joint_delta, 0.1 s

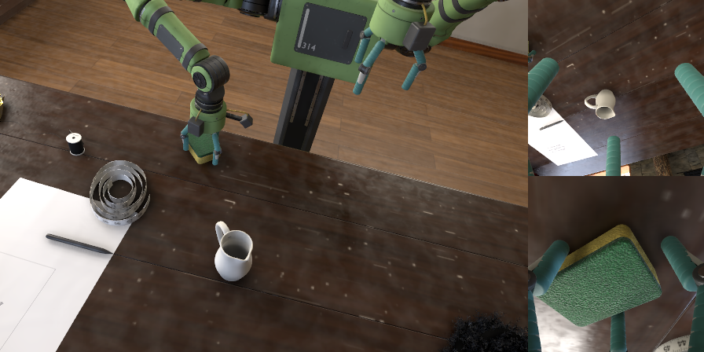R joints 111 57 -125 125 -90 70 -71, 386 -234 18, 0 0 -100, 71 70 -1, 86. L joints 143 15 -118 72 141 -99 48, 454 77 364, 0 0 -100, 0 100 0, 102. Torso joints 618. Camera 1067 -61 730, -67 -1 -74, -19 97 16

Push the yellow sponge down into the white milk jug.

R497501499501495497502500
